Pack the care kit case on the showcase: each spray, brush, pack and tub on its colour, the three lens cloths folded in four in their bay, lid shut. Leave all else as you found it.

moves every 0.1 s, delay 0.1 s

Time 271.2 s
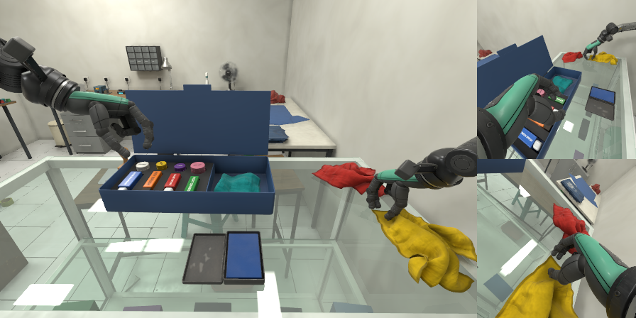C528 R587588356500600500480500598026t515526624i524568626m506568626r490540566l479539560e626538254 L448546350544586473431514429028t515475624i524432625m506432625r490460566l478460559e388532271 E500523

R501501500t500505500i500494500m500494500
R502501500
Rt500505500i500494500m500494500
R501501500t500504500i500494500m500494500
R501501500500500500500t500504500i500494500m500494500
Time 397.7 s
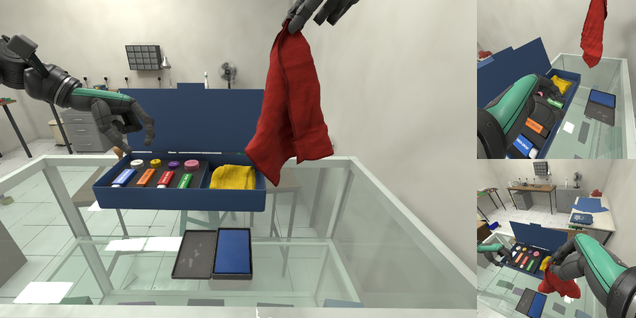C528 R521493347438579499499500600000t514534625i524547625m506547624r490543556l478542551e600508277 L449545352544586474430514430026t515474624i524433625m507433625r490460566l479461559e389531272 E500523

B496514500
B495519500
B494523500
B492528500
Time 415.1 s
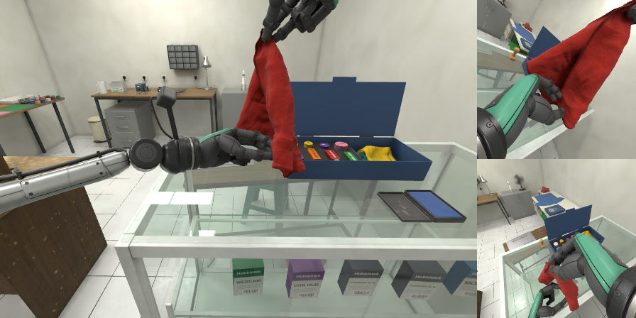C528 R514495357457579543570500571000t514534625i524547625m506547624r490543556l478542551e584495279 L515547348596518480480500402021t515471624i524435626m507434625r490460566l478461560e397546281 E500523

hold
hold
hold
hold
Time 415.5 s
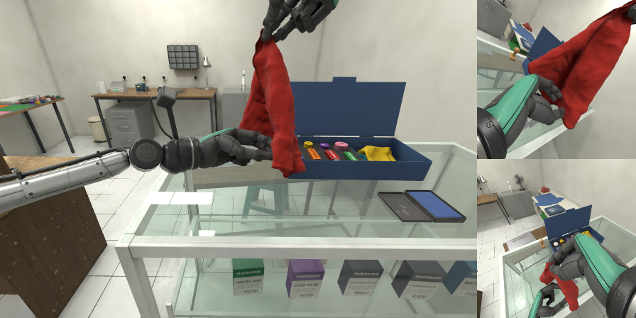C528 R514495357457579543570500571000t514534625i524547625m506547624r490543556l478542551e584495279 L515547348596518480480500402021t515471624i524435626m507434625r490460566l478461560e397546281 E500523

hold
hold
hold
hold
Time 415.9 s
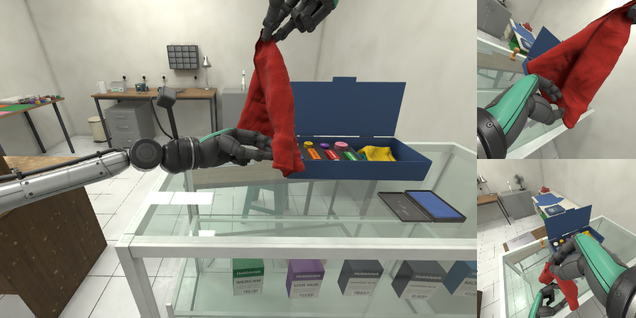C528 R514495357457579543570500571000t514534625i524547625m506547624r490543556l478542551e584495279 L515547348596518480480500402021t515471624i524435626m507434625r490460566l478461560e397546281 E500523

hold
L496499501t500503500i500497500m500498500
L490497502t500506500i500494500m500494500
L483496503t500506500
L479495504
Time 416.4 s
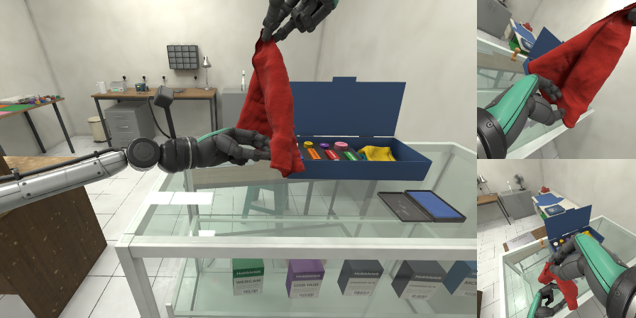C528 R514495357457579543570500571000t514534625i524547625m506547624r490543556l478542551e584495279 L512546348596518480480500402029t515475624i524431626m507431625r490460566l478461560e396547280 E500523

L478495505
L478496505
L482497503
L487497502
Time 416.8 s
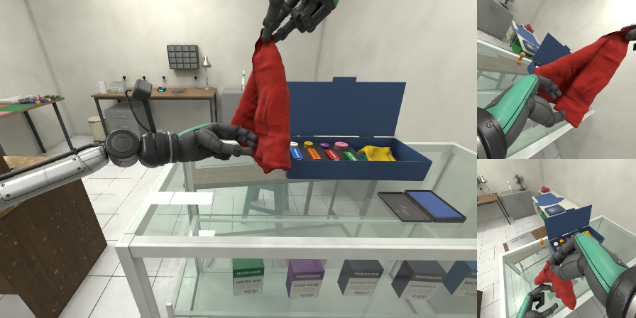C528 R514495357457579543570500571000t514534625i524547625m506547624r490543556l478542551e584495279 L503545350596518480480500402034t515478624i524429626m507429625r490460566l478461560e393550276 E500523

L494498501
hold
hold
L500500500
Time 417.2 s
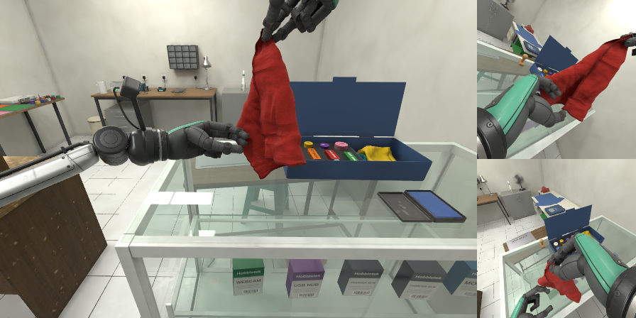C528 R514495357457579543570500571000t514534625i524547625m506547624r490543556l478542551e584495279 L500544351596518480480500402034t515478624i524429626m507429625r490460566l478461560e392551276 E500523

hold
hold
hold
hold
